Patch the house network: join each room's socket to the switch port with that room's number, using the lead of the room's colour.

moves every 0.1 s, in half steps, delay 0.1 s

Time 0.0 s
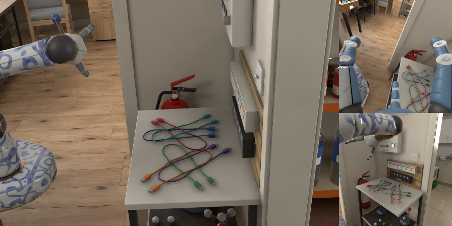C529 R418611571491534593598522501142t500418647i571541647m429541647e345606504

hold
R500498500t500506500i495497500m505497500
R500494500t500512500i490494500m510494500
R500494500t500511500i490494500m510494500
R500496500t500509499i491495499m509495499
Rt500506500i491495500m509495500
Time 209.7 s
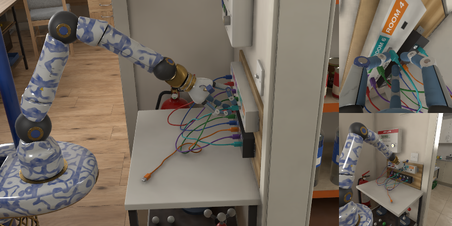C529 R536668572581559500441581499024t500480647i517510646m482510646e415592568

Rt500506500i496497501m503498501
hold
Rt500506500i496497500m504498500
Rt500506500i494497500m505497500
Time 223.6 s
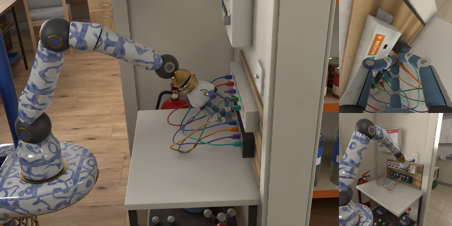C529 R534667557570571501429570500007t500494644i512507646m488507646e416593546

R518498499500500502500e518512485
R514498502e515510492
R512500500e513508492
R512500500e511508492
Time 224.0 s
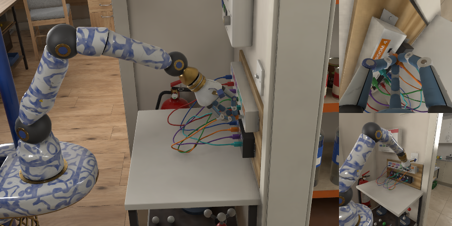C529 R538667557568573502427568499007t500494644i512507646m488507646e419594544

R514500500e511508492
Rt500501500
Rt500505498i490494495m509494495
hold
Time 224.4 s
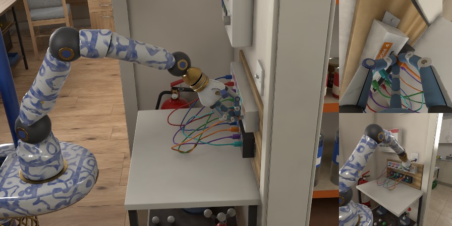C529 R540667557568573502427568499007t500494645i513508646m488508646e421596542

hold
R504500501
hold
hold
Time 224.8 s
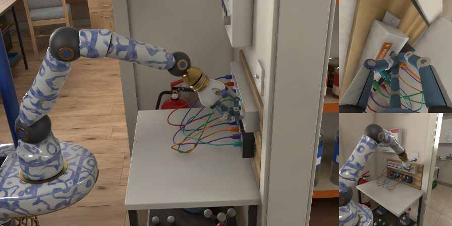C529 R540667557568573502427568499004t500497643i513505645m488506645e421596542

hold
Rm509496496
Rt500502499
hold
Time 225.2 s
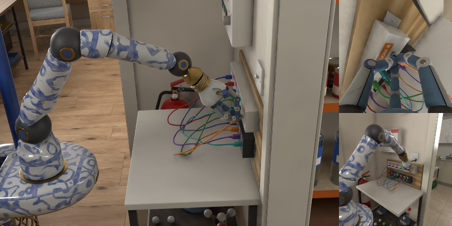C529 R540667557569573502427569499002t500497643i511505645m489504645e421596542

hold
hold
hold
Rt500497501i497500499m503501499
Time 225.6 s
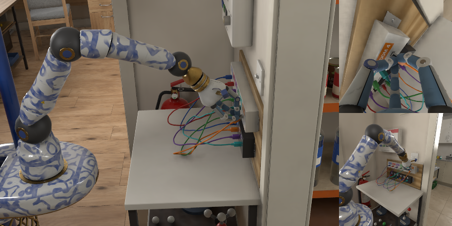C529 R540667557569573502427569499002t500497643i511505645m489504645e421596542

Rt500496502i498501500m502501500
hold
Rt500499501i497500499m503500499
Rt500504498i494497496m507497496
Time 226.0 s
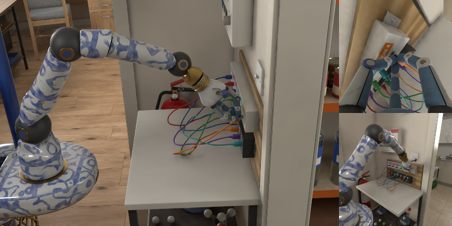C529 R540667557569573502427569499005t500494645i511506646m489505646e421596542

Rt500506497i491495495m509496495
hold
Rt500502499i493497497m507498497
Rt500497501i498501499m502501499
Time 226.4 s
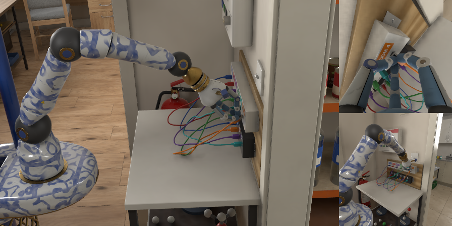C529 R540667557569573502427569499002t500496644i511505645m489504645e421596542

hold
Ri498500499
Rt500502499i496498498m505499498
Rt500506498i492496496m509497496
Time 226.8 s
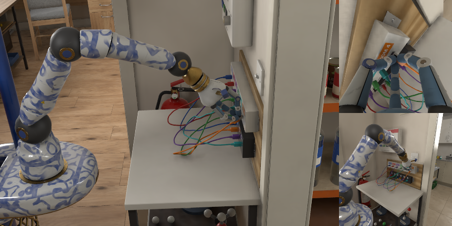C529 R540667557569573502427569499005t500494645i511506645m489505645e421596542

Rt500505498
Rt500504498i491496496
Rt500499500i496499498m504500498
Rt500497501i498500499m502501499
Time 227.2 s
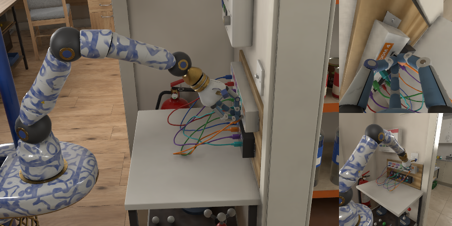C529 R540667557569573502427569499002t500496644i511505645m489505645e421596542

hold
Rt500501499i496499498m504499498
Rt500505498i492496496m508496496
Rt500505497m509496495
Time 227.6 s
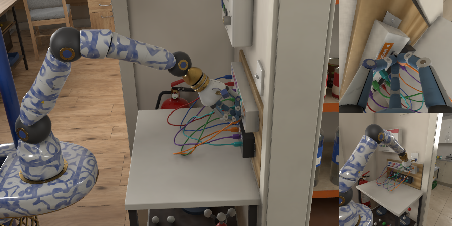C529 R540667557569573502427569499004t500495644i511505645m489505645e421596542

Rt500504498i491496496
Rt500499501i497500499m503501499
Rt500497502i498501500m502501500
Rt500498501
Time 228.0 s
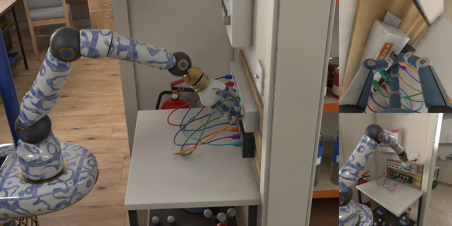C529 R540667557569573502427569499003t500495645i511505645m489505645e421596542

Rt500501499i496498498m505499498
Rt500505497i492495495m509496495
Ri491495495
hold
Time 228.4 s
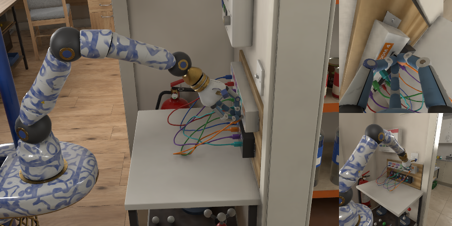C529 R540667557569573502427569499003t500496644i511505645m489504645e421596542

Rt500499501i497500499m503501499
Rt500498501i498501499m502501499
hold
Ri497500499
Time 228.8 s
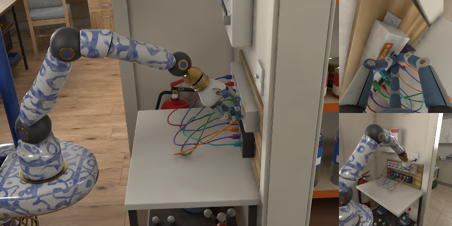C529 R540667557569573502427569499004t500495645i511506645m489505645e421596542

Rt500503498i493497497m507498497
Rt500505497i491495495m509496495
hold
Rt500502499i493497496m507498497
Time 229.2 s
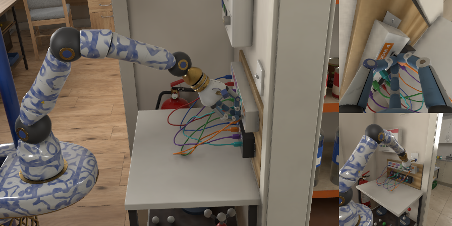C529 R540667557569573502427569499002t500496644i511505645m489504645e421596542

Rt500498501i498501499m502501500
hold
hold
Rt500501500i496498498m505499498
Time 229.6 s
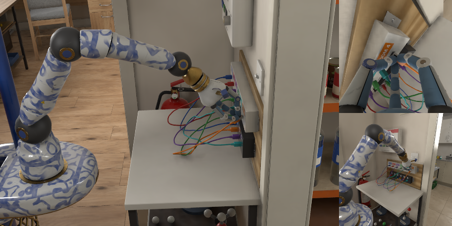C529 R540667557569573502427569499004t500494645i511506645m488505645e421596542

Rt500505498i492496496m509496496
Rm509496495
hold
Rt500498501i497499499m503501499
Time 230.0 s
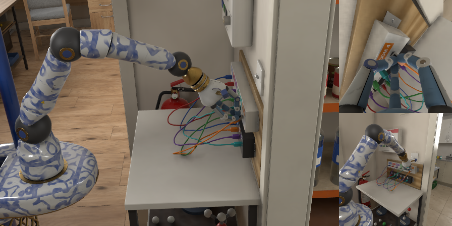C529 R540667557569573502427569499002t500496644i511505645m489504645e421596542

Rt500497501i499500499m502502499
hold
Rt500500499i497499498m504500498
Rt500504497i492497496m507497496
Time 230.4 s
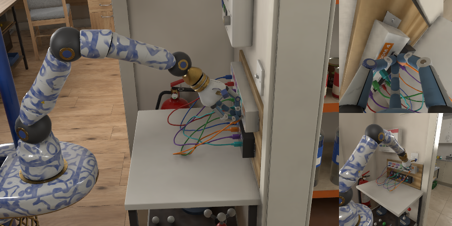C529 R540667557569573502427569499005t500494645i511506645m489505645e421596542

Rt500505498i491496496m509496496
hold
Rt500501500i495498498m505499498
Rt500498501i498501499m502501499
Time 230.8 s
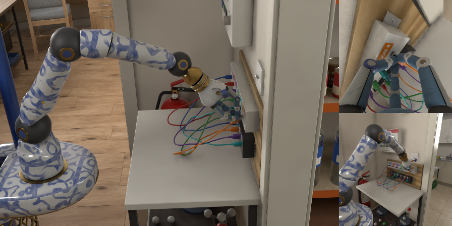C529 R540667557569573502427569499002t500496644i511505645m489504645e421596542

hold
hold
Rt500502499i495497497m506498497
Rt500505497i491495495m509496495
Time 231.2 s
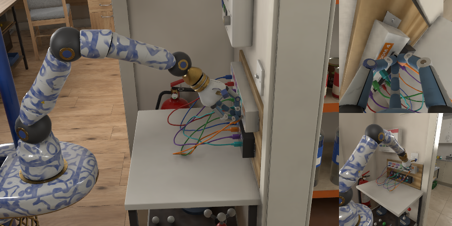C529 R540667557569573502427569499004t500495645i511506645m489505645e421596542

hold
Rt500502499i493497497m507498497
Rt500497502i498501500m502501500
hold
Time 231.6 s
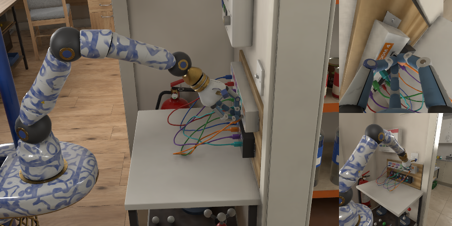C529 R540667557569573502427569499003t500495644i511505645m489505645e421596542

Rt500498501
Rt500502499i496498498m505499498
Rt500505497i492495495m509496495
Rt500505497
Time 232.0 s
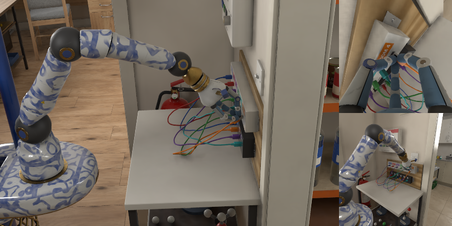C529 R540667557569573502427569499004t500495645i511506645m489505645e421596542

hold
Rt500499501i497500499m503501499
Rt500498501i498501499m502501499
Rt500498501i498501500
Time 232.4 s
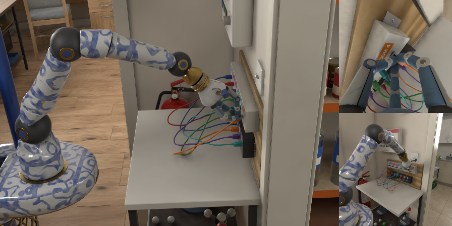C529 R540667557569573502427569499004t500495645i511505645m489505645e421596542

Rt500501499i495498498m505499498
Rt500505498i492496496m509497496
Rt500505497i491496495
hold
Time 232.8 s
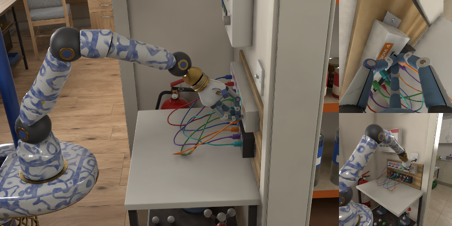C529 R540667557569573502427569499003t500496644i511505645m489505645e421596542

Rt500498501i497500499m503500499
Rt500497501i498500499m502501499
Rt500498501
Rt500501500i496498498m505499498
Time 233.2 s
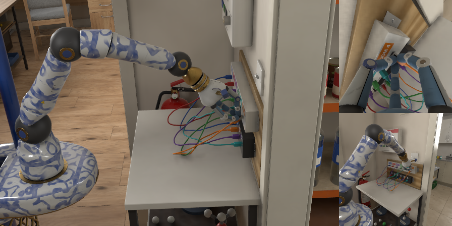C529 R540667557569573502427569499004t500494645i511506645m489505645e421596542

Rt500505497i492496495m509496495
Ri491496495
Rt500504498
Rt500498501i497500499m503501499
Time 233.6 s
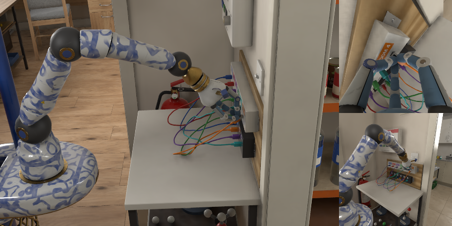C529 R540667557569573502427569499002t500496644i511505645m489504645e421596542

Ri498501500m502501500
Rt500498501
Rt500501500i495498498m505499498
Rt500505497i492496495m509496495
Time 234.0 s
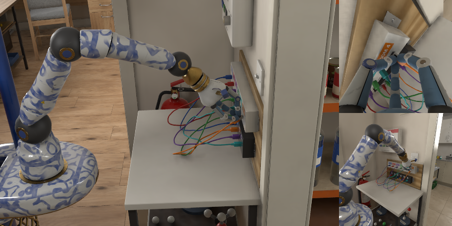C529 R540667557569573502427569499004t500494645i511506646m489505646e421596542

hold
Rt500503498i492497496m508497496
Rt500498502i499500500m502501500
hold
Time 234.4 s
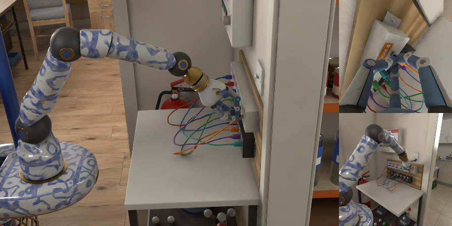C529 R540667557569573502427569499002t500496644i511505645m489504645e421596542

Rt500498501m502501499
Rt500500499i497499498m503500498
Rt500504498i493497496m507497496
Rt500505497i491496495m509496495
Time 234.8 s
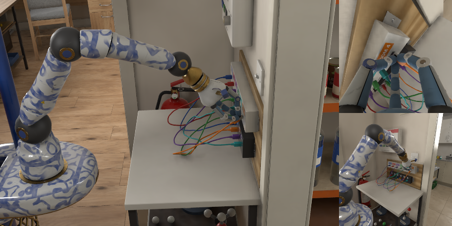C529 R540667557569573502427569499004t500494645i511505645m489505645e421596542

hold
Rt500501499i494498497m506498497
Rt500497502i498501500m502501500
Rt500498501
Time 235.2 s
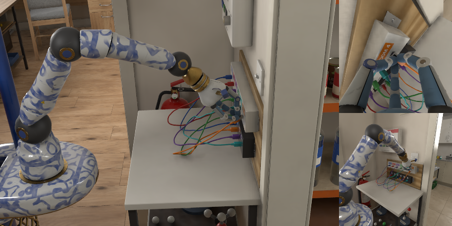C529 R540667557569573502427569499003t500496644i511505645m489504645e421596542

hold
Rt500502499i495497497m506498497
Rt500505497i491495495m509496495
hold
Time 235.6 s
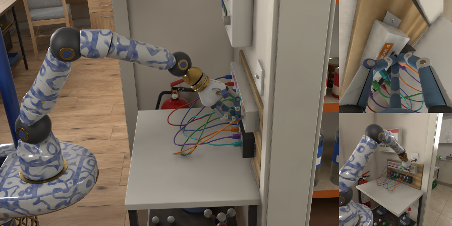C529 R540667557569573502427569499003t500495644i511505645m489505645e421596542

hold
Rt500498501i498501499m502501499
hold
Rt500498501
Rt500502499i495498497m506498497
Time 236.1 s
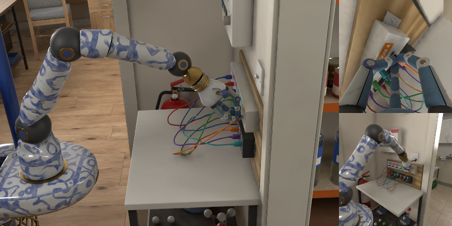C529 R540667557569573502427569499004t500495644i511506645m489505645e421596542

Rt500505497i491495495m509496495
Rt500505498
hold
Rt500497502i499501500m502501500
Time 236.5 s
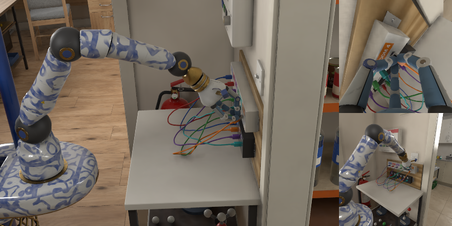C529 R540667557569573502427569499002t500496644i511505645m489504645e421596542

Rt500497501
hold
Rt500501499i496498498m505499498
Rt500505498i492496496m508497496
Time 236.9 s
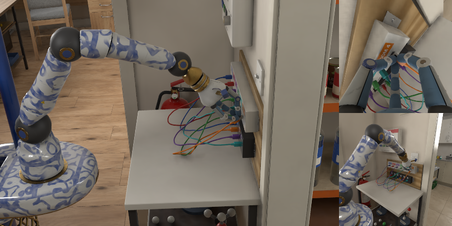C529 R540667557569573502427569499005t500494645i511506645m489505646e421596542

Rt500505497i491496495m509496495
Rt500504498
Rt500499500i496499498m504500498
Rt500497501i499501499m502501499
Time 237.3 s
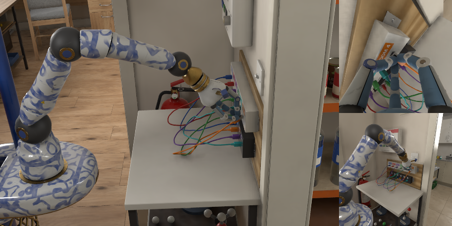C529 R540667557569573502427569499002t500496644i511505645m489504645e421596542

Rt500498501
Rt500501500i496499498m504499498
Rt500505498i492496496m508497496
Ri491496496m509496496
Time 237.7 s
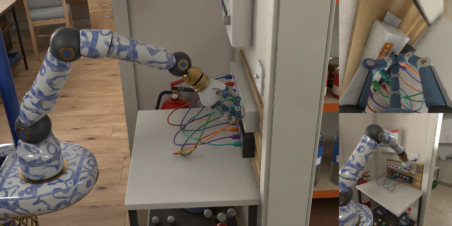C529 R540667557569573502427569499004t500495644i511506645m489505645e421596542

hold
Rt500499501i496499499m504500499
Rt500497501i499500500m502501499
Rt500498501
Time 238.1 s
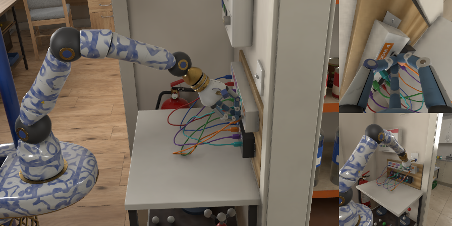C529 R540667557569573502427569499003t500495645i511505645m489504646e421596542

Rt500501499i496499498m504499498
Rt500505498i492496496m508497496
Rt500505497i491496495m509497495
hold
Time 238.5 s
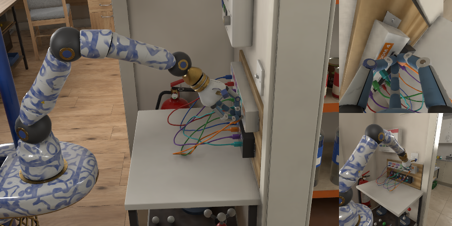C529 R540667557569573502427569499003t500495644i511505645m489505645e421596542

Rt500498501i498501499m502501499
hold
Rt500498501
Rt500501499i496499498m504499498
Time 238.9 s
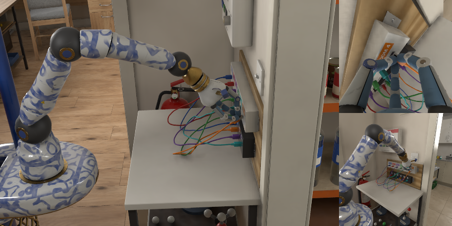C529 R540667557569573502427569499004t500495645i511506645m489505645e421596542

Rt500504498i492496496m508497496
Rt500505497i491495495m509496495
Rt500504498m509496496
Rt500499500i496499498m505499498
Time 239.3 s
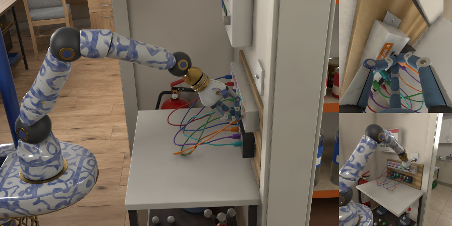C529 R540667557569573502427569499003t500496644i511505645m489504645e421596542

Rt500497502i498501500m502501500
Rt500498501
Ri498500499
Rt500503499i494497497m506498497
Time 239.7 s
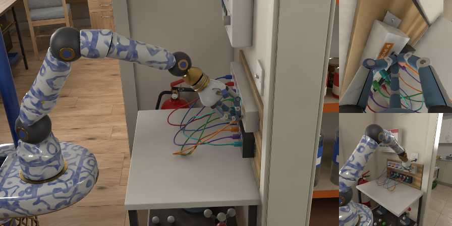C529 R540667557569573502427569499004t500494645i511506646m489505645e421596542

Rt500505497i491495495m509496495
hold
hold
Rt500498501i499501499m502501499
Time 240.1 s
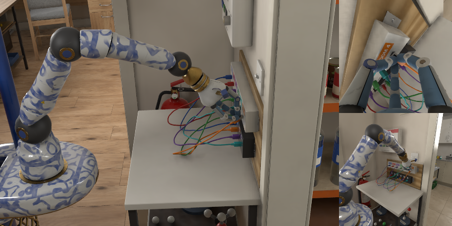C529 R540667557569573502427569499002t500496644i511505645m489504645e421596542

hold
Rt500498501
Rt500501500i496499499m504499499
Rt500504498i492496496m508497496
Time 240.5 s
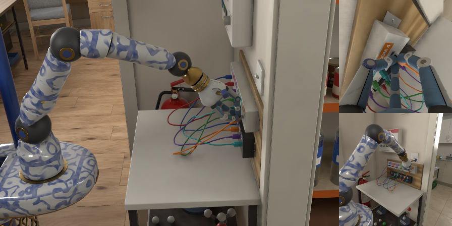C529 R540667557569573502427569499004t500494645i511506645m489505645e421596542

Rt500505498i491495496m509496496
Rt500504498
Rt500499501i497500499m503501499
Rt500498501i498501499m502502499
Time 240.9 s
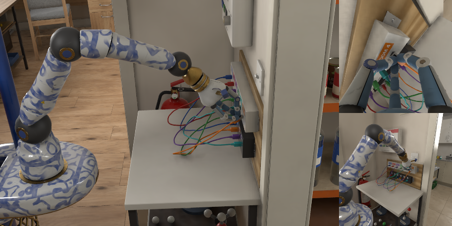C529 R540667557569573502427569499002t500496644i511505645m489504645e421596542

hold
Ri498499499m503500499
Rt500503498i494497497m507497497
Rt500505497i491495495m509496495
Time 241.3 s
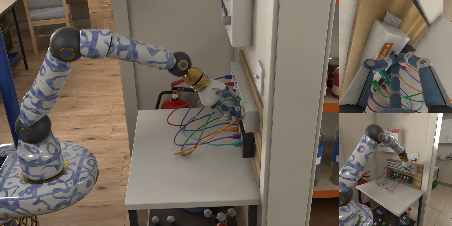C529 R540667557569573502427569499004t500494645i511506645m489506645e421596542

Ri491496495
Rt500501499i494498497m506498497
Rt500498501i498501499m502501499
Rt500498501
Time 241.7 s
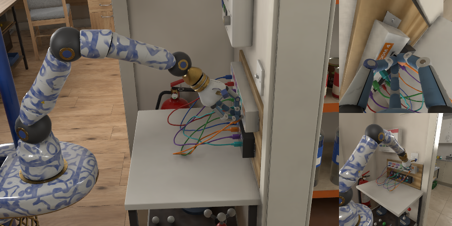C529 R540667557569573502427569499002t500496644i511505645m489504645e421596542

Rm502501500
Rt500502499i495498498m505499498
Rt500505497i491495495m509496495
Rm509496495
